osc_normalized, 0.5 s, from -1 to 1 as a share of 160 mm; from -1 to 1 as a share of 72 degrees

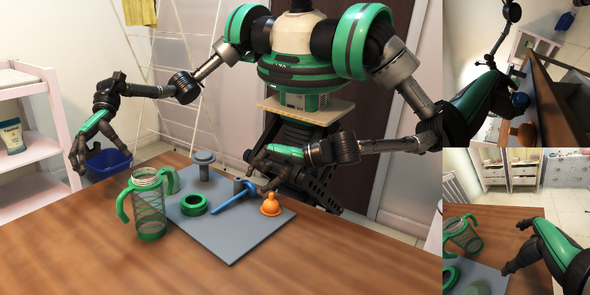R 663 -110 113, 0 64 -77, 100 1 1, 96, tips 15 -12 123, 23 106 124, 6 106 125, -10 40 67, -21 39 59. L 391 144 54, 55 -35 -76, 3 91 -40, 25, tips 15 -19 124, 15 -74 126, 6 -43 74, -10 -41 66, -22 -39 59. Base. Camera 920 577 461, -62 -66 -42, -73 69 -1

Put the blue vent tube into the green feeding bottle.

[0.000, 0.000, 0.000, 0.000, 0.000, 0.000, -1.00, 0.000, 0.000, 0.000, 0.000, 0.000, 0.000, 0.000, 0.000, 0.000, 0.000, 0.000, 0.000, 0.000, 0.000, 0.000, 0.035, -0.020, -0.063, 0.000, 0.000, 0.000, 0.51, 0.000, -0.009, 0.000, 0.000, 0.011, 0.000, 0.000, 0.000, 0.000, 0.000, 0.000, 0.000, 0.000, 0.000, 0.000, 0.000, 0.000, 0.000]
